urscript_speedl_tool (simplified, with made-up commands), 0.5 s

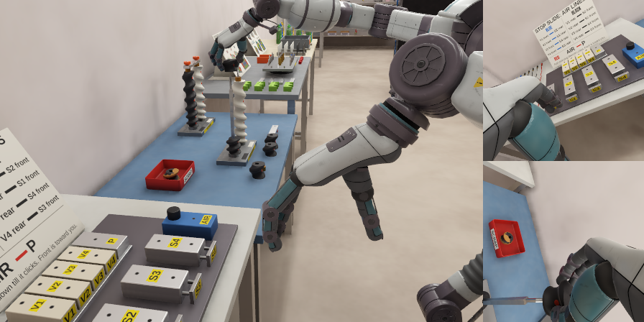R -58 277 1520, -14 87 48, -95 1 -31, 38, tips 22 28 153, 33 84 155, 9 89 155. L 107 335 505, 0 100 -1, 100 0 0, 119, tips 22 14 152, 30 -130 154, 6 -130 154. Base. Camera 664, -1 40 92, 100 4 0

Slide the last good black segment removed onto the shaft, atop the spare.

right: speedl(in_tool([0.011, -0.005, 0.021, -0.12, -0.07, -0.07]), a=5)
right: rq_move(205)
right: set_thumb([0.000, 0.000, 0.000])
right: set_index([0.000, 0.000, 0.000])
right: set_middle([0.000, 0.000, 0.000])
left: speedl(in_tool([0.000, 0.000, 0.000, 0.00, 0.00, 0.00]), a=5)
left: rq_move(0)
left: set_thumb([0.000, 0.000, 0.000])
left: set_index([0.000, 0.000, 0.000])
left: set_middle([0.000, 0.000, 0.000])
set_base([0.000, 0.000, 0.000])
